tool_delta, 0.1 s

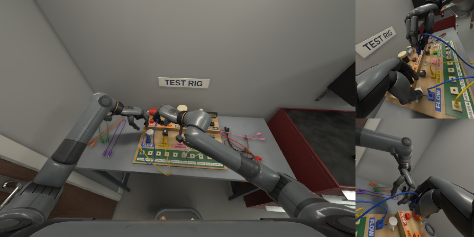R -93 438 369, -50 83 24, -64 -54 54, 0, tips 17 39 123, 25 60 124, 6 48 124, -14 42 56. L -192 501 389, 18 97 -17, -85 7 -51, 27, tips 17 -25 123, 26 -69 125, 6 -67 124, -13 -40 65. Base. Head 0 49. Camera 642, 0 75 66, 100 0 0

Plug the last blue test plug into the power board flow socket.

R532497510513497508500t504514495i499485494m500502501r500501500 L496502460499500500501t500500500i500500500m500500500r500500501 B500500500
